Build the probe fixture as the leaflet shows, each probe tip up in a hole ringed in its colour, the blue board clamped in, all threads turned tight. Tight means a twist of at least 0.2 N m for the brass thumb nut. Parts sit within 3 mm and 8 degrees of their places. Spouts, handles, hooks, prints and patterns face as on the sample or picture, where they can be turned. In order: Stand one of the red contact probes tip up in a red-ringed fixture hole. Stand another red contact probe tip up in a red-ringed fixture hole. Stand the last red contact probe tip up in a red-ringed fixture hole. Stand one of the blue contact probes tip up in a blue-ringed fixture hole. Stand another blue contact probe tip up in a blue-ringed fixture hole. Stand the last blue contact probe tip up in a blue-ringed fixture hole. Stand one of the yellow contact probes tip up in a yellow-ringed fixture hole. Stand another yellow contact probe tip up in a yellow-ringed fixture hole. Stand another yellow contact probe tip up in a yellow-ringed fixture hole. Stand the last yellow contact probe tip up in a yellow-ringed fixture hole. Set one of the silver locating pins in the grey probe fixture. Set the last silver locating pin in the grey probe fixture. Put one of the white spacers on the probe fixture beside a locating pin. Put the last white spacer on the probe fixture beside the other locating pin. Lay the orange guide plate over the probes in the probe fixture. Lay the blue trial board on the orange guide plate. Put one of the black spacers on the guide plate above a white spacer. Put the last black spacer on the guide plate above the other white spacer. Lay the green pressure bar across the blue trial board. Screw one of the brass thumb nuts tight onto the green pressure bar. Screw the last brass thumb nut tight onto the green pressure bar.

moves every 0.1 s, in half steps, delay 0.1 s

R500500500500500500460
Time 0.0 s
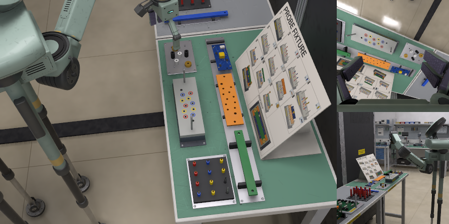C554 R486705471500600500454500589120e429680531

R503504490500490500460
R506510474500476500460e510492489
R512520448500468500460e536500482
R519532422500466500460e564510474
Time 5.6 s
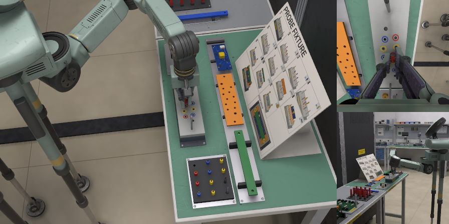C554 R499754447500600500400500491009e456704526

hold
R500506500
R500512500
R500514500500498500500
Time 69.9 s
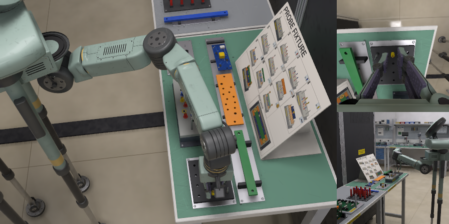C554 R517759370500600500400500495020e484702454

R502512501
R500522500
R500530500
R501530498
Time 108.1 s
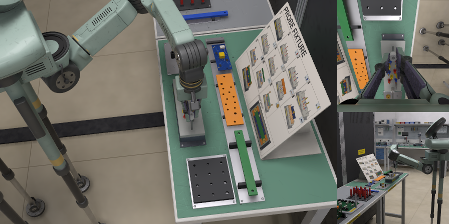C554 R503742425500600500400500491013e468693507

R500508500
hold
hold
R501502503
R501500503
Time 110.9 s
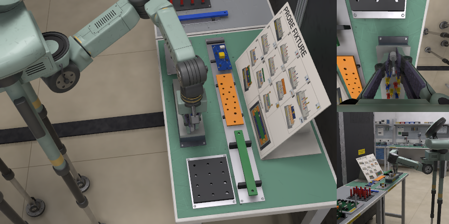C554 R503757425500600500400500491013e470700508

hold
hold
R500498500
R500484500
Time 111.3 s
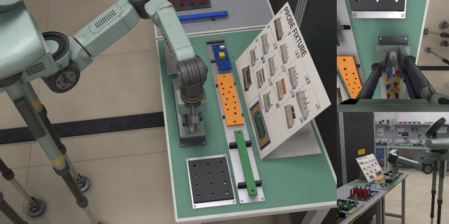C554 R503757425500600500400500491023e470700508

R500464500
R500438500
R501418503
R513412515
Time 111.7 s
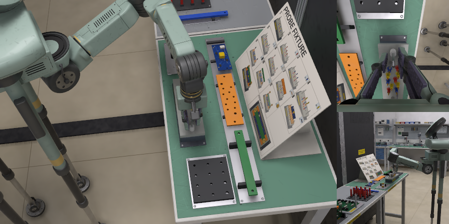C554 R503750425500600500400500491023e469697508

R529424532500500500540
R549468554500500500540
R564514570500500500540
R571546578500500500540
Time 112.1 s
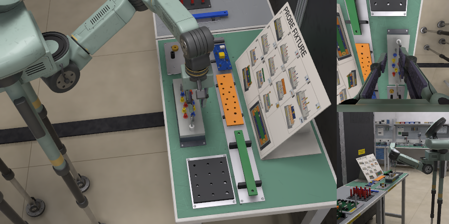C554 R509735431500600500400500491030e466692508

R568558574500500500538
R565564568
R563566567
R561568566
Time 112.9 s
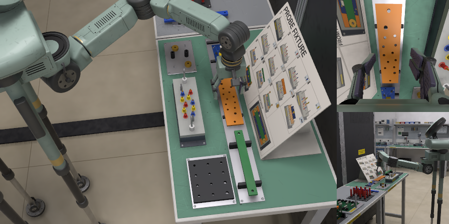C554 R536760459499600499400499491075e466708517

R503506504
hold
hold
R501506498
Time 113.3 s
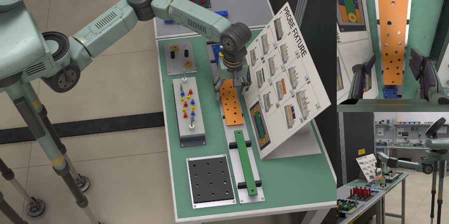C554 R537762461500600500400500491075e467709517

R501512498
R498522499
R498528499
R500524500
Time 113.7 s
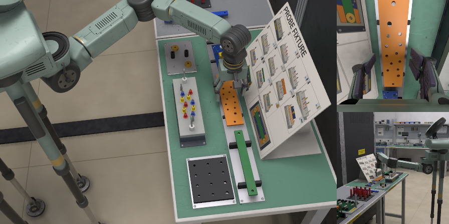C554 R537765461500600500400500491075e467710517

R500516500
R500508500
R500504500501500498460
R500502500500500500460
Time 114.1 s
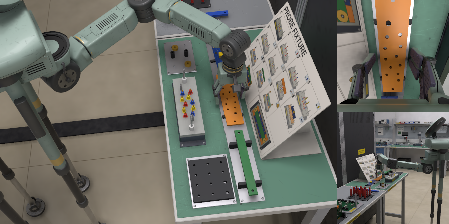C554 R537768461500600500400500491075e467712518

R500502500500500500460
R500502500500500500460
R500500500500500500460
R500500500500498500490
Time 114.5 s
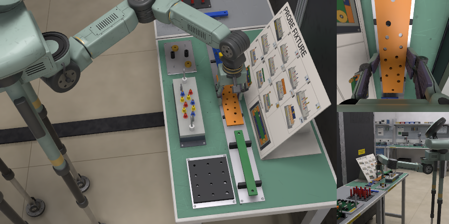C554 R537769461500600500400500491056e467712518

R500500500500500500490
R500500500500500500490
hold
hold
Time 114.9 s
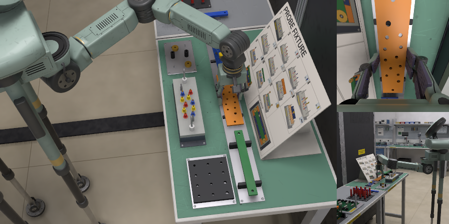C554 R537769461500600500400500491055e467712518

R500488500
R498476499
R494456499
R486440497
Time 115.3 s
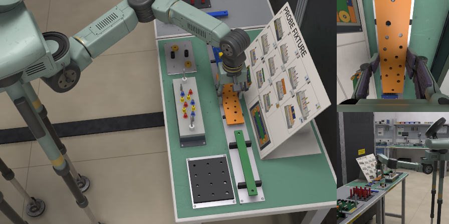C554 R537767460500600500400500490055e467711517

R467428490
R448424483e479466512
R433428478
R425438476
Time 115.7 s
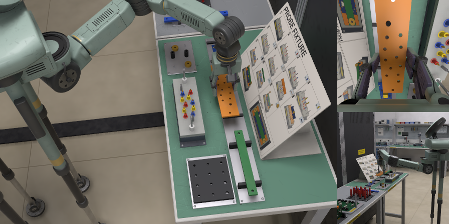C554 R530752458501600500400501490055e463704519

R418444473
R415452473
R415468473
R422486477
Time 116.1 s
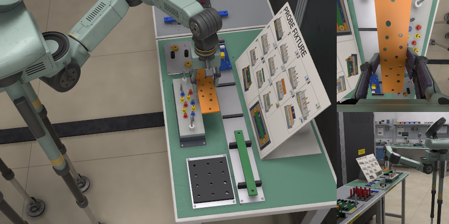C554 R513740453501600500400501490055e457697522

R445506484
R473522491
R493520496
hold
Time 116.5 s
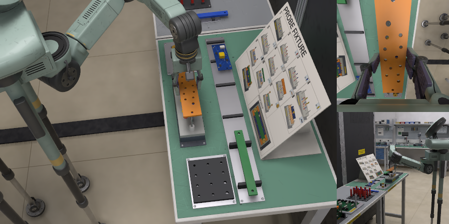C554 R501740450501600500400501490055e453696525

hold
R500500500
R500502500500498500500
R500504500
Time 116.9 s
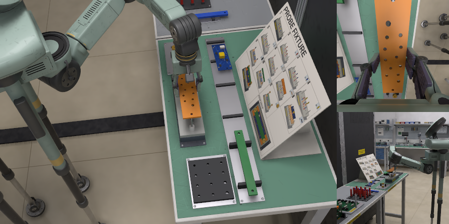C554 R501741450500600500400500490055e453696525

R500504500500502500500
R500508500
R500512500
R500518500
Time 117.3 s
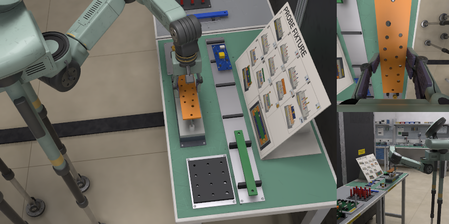C554 R501743450500600500400500491055e454697525

R500522500
R500520500
R500514500
hold
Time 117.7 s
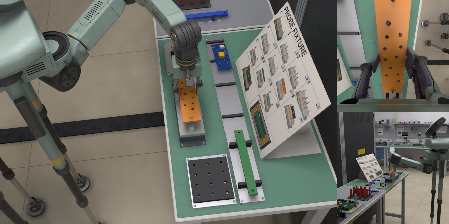C554 R501747450500600500400500491055e454699526

hold
hold
R500508500
R500518500
R500526500
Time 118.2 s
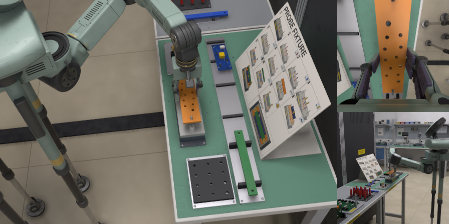C554 R501748450500600500400500491055e454699526

R500528500
R500524500
R500518500
R500512500
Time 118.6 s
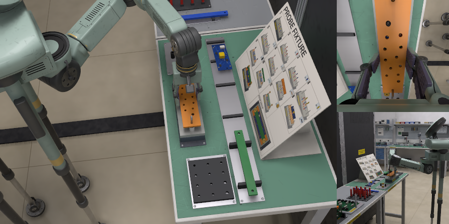C554 R501754450500600500400500491055e454702527

R500510500
R500506500
hold
hold
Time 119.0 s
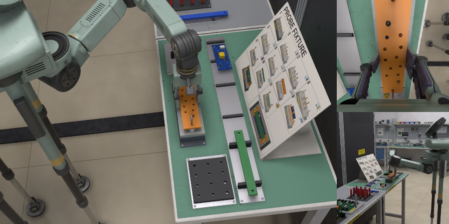C554 R501756450500600500400500491055e455703527

R500502500500500500510
hold
hold
hold
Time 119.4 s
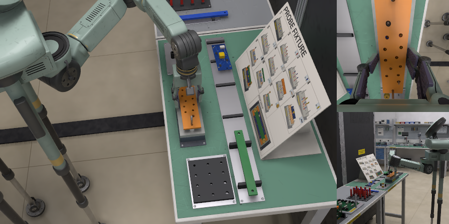C554 R501756450500600500400500491066e455703527

R500492500
R500476500
R502452505
R507424513
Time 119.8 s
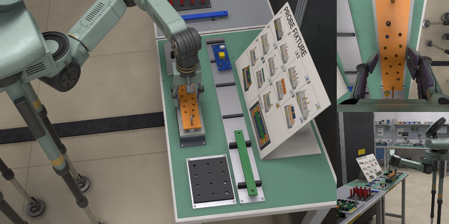C554 R501753450500600500400500491066e454702527

R517422533500500500474
R533440563497500501500
R545472585496500500500
R549500596
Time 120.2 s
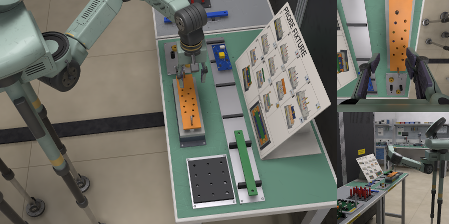C554 R506738460500600499400500491054e451697528

R547520595498498499500
R548530593496498498500
R549538594496500498500
R549540591498500499500
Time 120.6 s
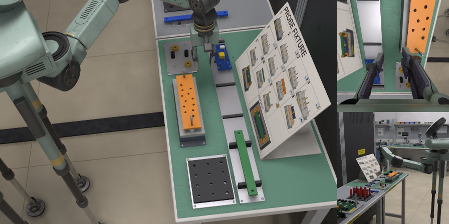C554 R517742480500600495400500490040e446703534

R547544590498500499500
R547544590496500498500
R546546588
R545546585498498499500
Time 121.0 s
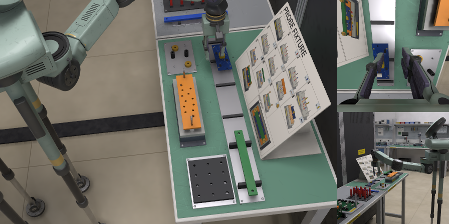C554 R527751499500600492400500490039e445710536

R537542570498500499500
R524534546496500498500
R513522522
hold
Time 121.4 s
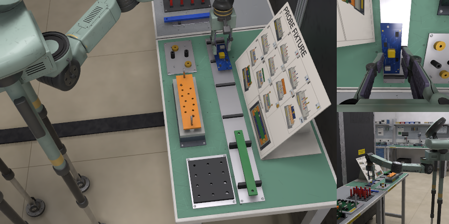C554 R534760512500599489401499490039e446715537

R502502501
hold
hold
R501506498
R502512496
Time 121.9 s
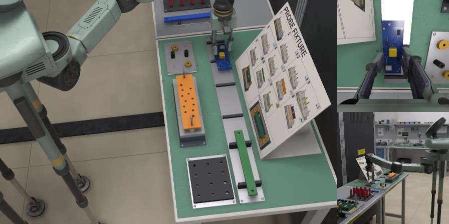C554 R534760513501599490401500490039e446716537

R500522496
R499526497
R500522500
R499516502
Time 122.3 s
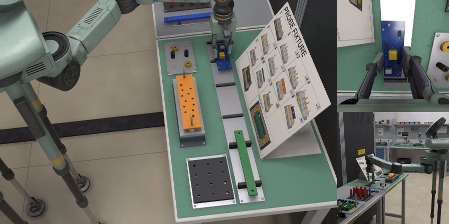C554 R534764512501600490401500490039e446718537

R500510500
R500506500500500500460
hold
R500502500
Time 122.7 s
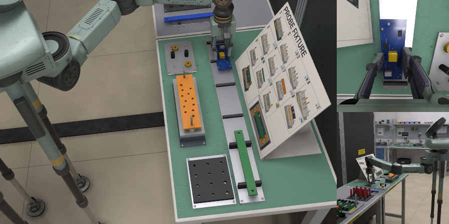C554 R534767512501599490401500490039e446719537

hold
hold
hold
hold
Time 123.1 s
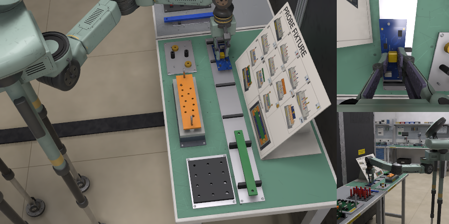C554 R534767512501599490401500490020e446719537

hold
R500488500
R499474497
R492460485502500501500
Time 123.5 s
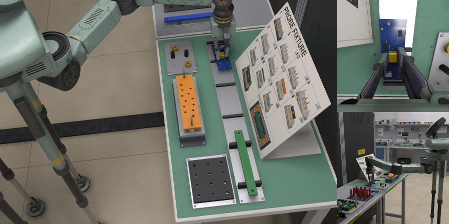C554 R534766512501599490401500490019e446719537

R483452467504500500500
R471446446506500501500
R464444433508500502500
R460446424508500502500e496452491
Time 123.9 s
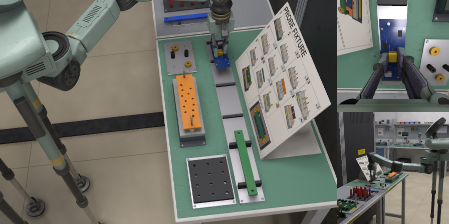C554 R530756505501600493401500490019e445713537

R459450421506500501500e495442487
R458452419504500502500e497444483
R458454419504500502500
R457456416
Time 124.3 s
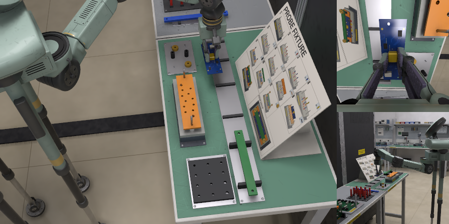C554 R521745489501600499401501490019e444702534

R455458415501502503500
R454462412e519482480
R456472413e523490480
R456492413
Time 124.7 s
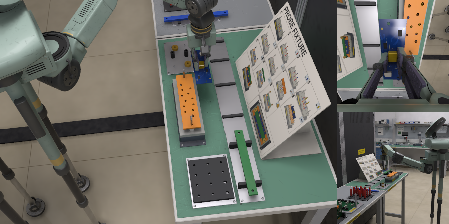C554 R512736470500600501400500490019e447695530

R456510413
R465540431
R477564453
R487562476
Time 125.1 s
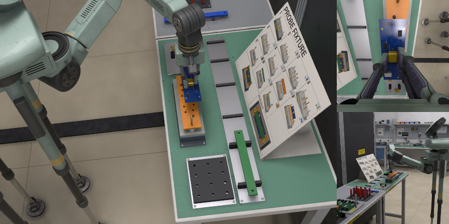C554 R503738453500600501400500490019e452693525

R496540491
R498518499
hold
hold
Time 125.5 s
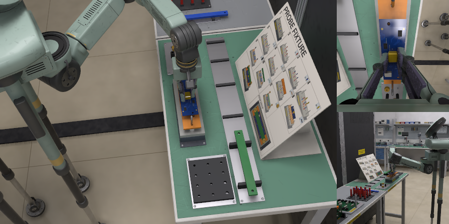C554 R501748450500600500400500490019e453697526

R500500500
R500502500
R500506500
R500512500
R500514500
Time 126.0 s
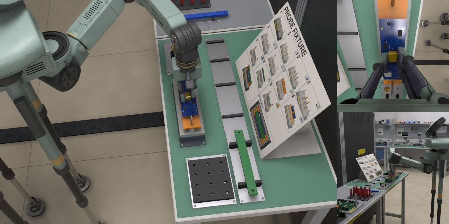C554 R501749450500600500400500490019e453697526

R500514500
R500512500
R500510500
R500506500
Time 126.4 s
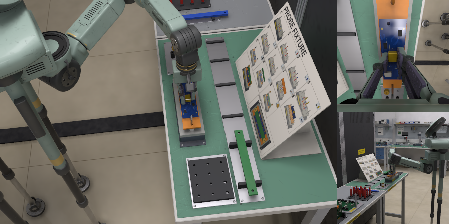C554 R501752450500600500400500490019e454698526

hold
hold
R500502500498500499510
hold
hold
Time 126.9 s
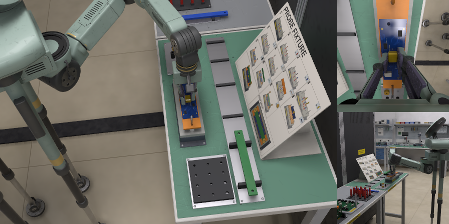C554 R501752450500600500400500490020e454698526

hold
hold
hold
R500492500
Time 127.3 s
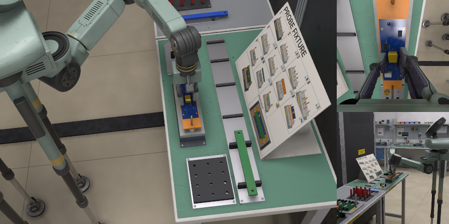C554 R501752450500600500400500490029e453699526

R500476500
R502456510
R500436527
R500438554
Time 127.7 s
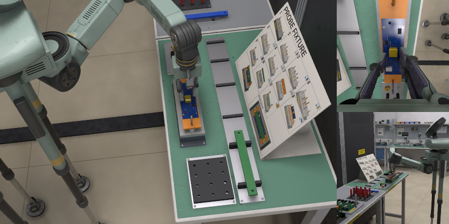C554 R501746451500600500400500491029e453697526

R499458582
R499482600
R499496605
R501504606
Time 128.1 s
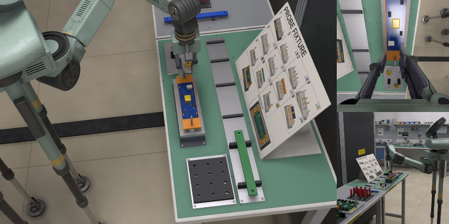C554 R501738469500600499400500490029e443696533

R500510607
R499516605
R499522606e437500524
R500530603e439494519
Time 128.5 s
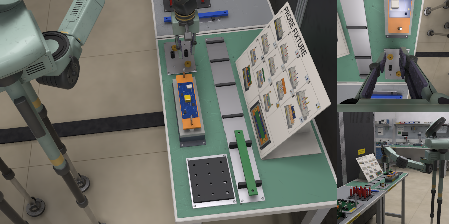C554 R501740492500600499400500491029e431702541

R500540598e453514519
R500556585e465536521
R500570567
R500568545
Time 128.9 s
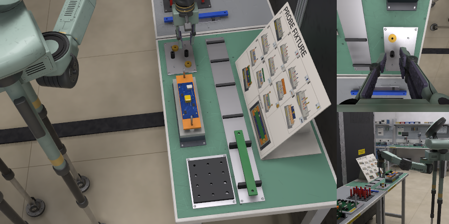C554 R501750512500600499400500490029e420705546

R499554520
R500532504
R500512500
hold
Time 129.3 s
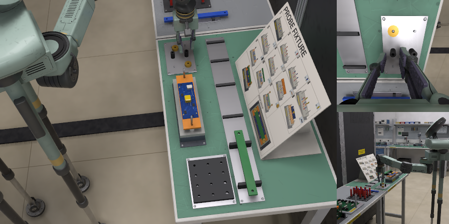C554 R501760516500600500400500491029e417711548

hold
R500508500
R500518500
R500524500
R500522500
